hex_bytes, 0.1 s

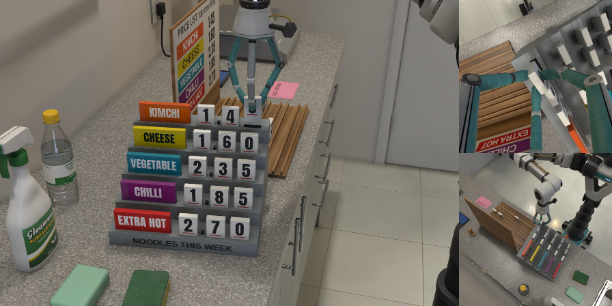R 49 512 1114, 0 100 0, -92 0 -39, 17, tips 0 -15 199, 13 7 200, -12 9 199. Base. Camera 728, 0 49 87, 100 0 0

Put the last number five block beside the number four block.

800800800800800800FCC800800800800800800800800800800800800
